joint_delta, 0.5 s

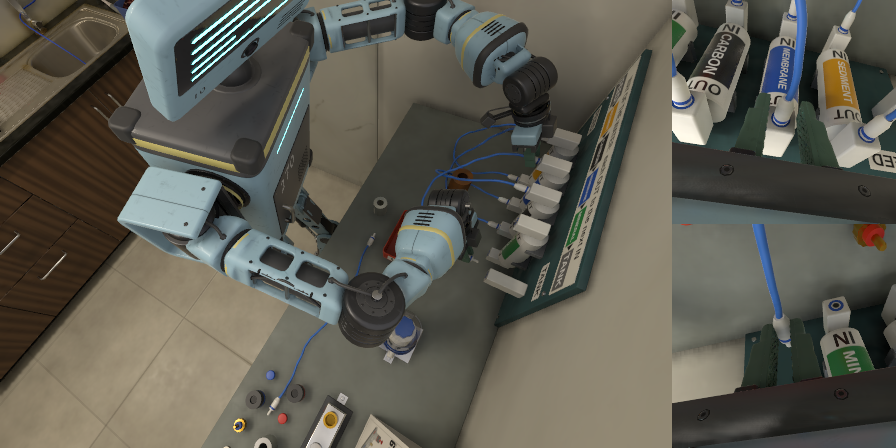R joints 96 16 -106 89 59 -74 98, 540 -72 125, 41 -12 -90, 28 96 0, 13. L joints 104 27 -93 75 79 -69 34, 639 152 263, 39 -10 -91, 27 96 1, 26. Torso joints 502. Base. Camera 374 -414 935, -21 40 -89, 96 25 -12

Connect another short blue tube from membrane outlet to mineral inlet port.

R479461500449493509495487 L515518509532505480510500 B500500500
